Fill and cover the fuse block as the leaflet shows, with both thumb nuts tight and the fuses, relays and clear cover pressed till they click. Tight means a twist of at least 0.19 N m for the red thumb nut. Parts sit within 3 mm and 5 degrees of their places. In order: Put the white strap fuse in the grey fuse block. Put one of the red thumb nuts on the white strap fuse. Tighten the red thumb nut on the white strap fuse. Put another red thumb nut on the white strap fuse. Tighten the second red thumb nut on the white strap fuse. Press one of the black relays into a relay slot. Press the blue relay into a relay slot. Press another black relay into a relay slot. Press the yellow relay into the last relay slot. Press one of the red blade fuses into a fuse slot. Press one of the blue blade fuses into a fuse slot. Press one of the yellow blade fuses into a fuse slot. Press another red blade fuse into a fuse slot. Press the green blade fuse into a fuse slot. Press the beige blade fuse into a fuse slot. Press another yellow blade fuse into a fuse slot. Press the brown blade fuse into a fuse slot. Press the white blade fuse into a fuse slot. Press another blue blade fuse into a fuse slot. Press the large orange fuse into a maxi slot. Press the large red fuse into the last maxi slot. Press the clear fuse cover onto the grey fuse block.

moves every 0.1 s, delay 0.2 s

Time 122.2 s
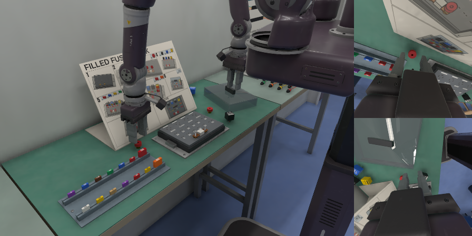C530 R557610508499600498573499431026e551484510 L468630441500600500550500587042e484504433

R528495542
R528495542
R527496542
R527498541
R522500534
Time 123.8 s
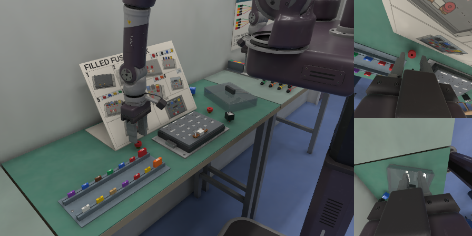C530 R582608545500600500573500431026e584481539 L468629441500600500550500587042e484505433

hold
L499508498500499500500
L499516497
L499515498500499500500
L500510499
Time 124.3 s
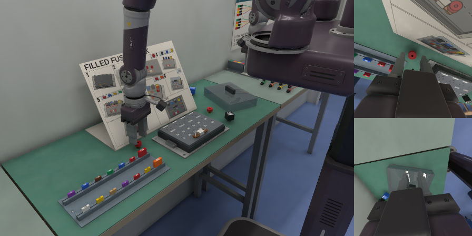C530 R582608545500600500573500431026e584481539 L468632441500600500549500587042e484506433

L501505499
L501500499500500501500
L501499499
hold
hold
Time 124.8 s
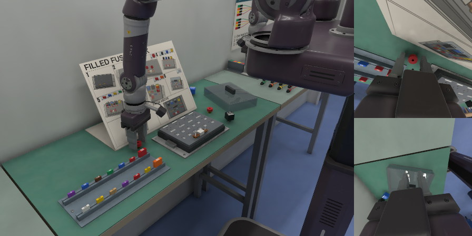C530 R582608545500600500573500431026e584481539 L467636441500600500548500588042e484511432

L500499499500500500460
L501499499500500500460
L501499499500500500469
hold
hold
hold
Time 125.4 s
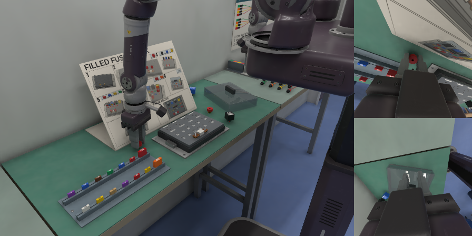C530 R582608545500600500573500431026e584481539 L468636441500600500548500588023e484511433

L500489499
L502479500500498500500
L508480500500487500500
L516486500501475499500
L522490501501468499500
L524492502500465500500
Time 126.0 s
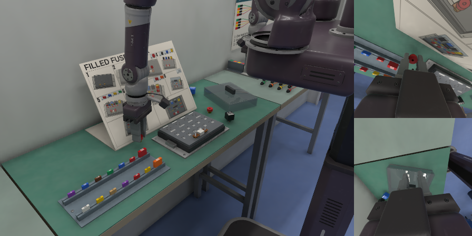C530 R582608545500600500573500431026e584481539 L469629441499600500541500591023e485504433

L526492502500464500500
L526492501500463500500
L526493501500463499500
L526494501501464499500
L527493501501464500500
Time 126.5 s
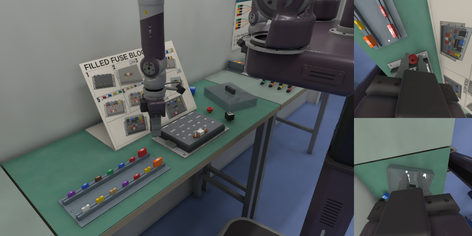C530 R582608545500600500573500431026e584481539 L484624442499600500468500595023e489498438

L527493501501464500500
L527495501501464499500
L527496501501463499500
L528495500500463499500
L528496500500464499500
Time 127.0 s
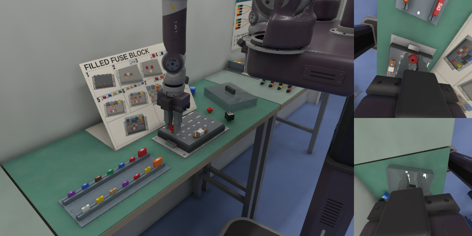C530 R582608545500600500573500431026e584481539 L498621443499600500414499550023e504495437

L528497501501464499500
L526498501501465499500
L521500500500471499500
L515502500500479500500
L508502499500488500500
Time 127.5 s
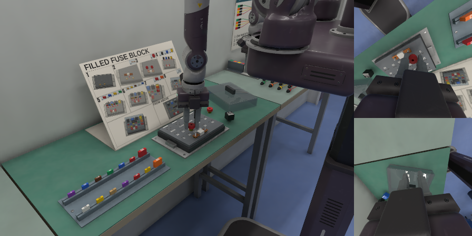C530 R582608545500600500573500431026e584482539 L512620444500600500401500489023e518493437

hold
hold
hold
L501499499
L501500499
L500501498501500500500
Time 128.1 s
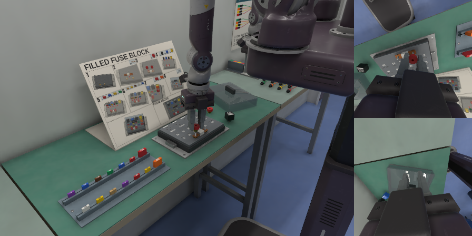C530 R582608545500600500573500431026e584482539 L516621444500600500405500469023e521494437

L500502498
L500503498
L500504499
L500504499
L500504499
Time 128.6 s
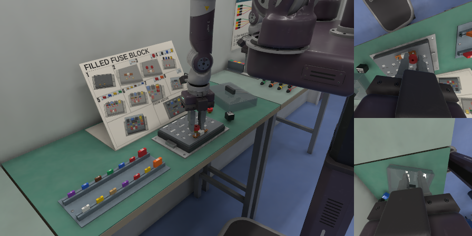C530 R582608545500600500573500431026e584482539 L516622444500600500405500469023e522495436

L500503499
hold
L501501499
L500502499
hold
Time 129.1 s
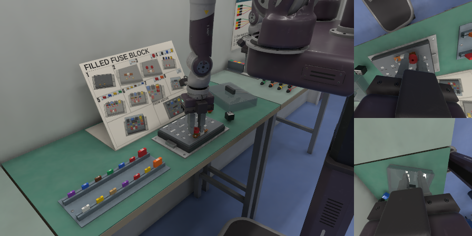C530 R582608545500600500573500431026e584482539 L516624444500600500405500469023e522497436

hold
L501500499500523500500
L501500499500545500500
L501500499500552500500
L501500499500553500500
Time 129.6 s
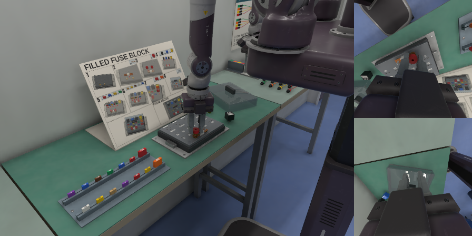C530 R582608545500600500573500431026e584482539 L516624444500600500400500493023e521498436

L501500499500553500500
L501500499500552500500
L501500499500552500500
L501500499500552500500
L501500499499552501500
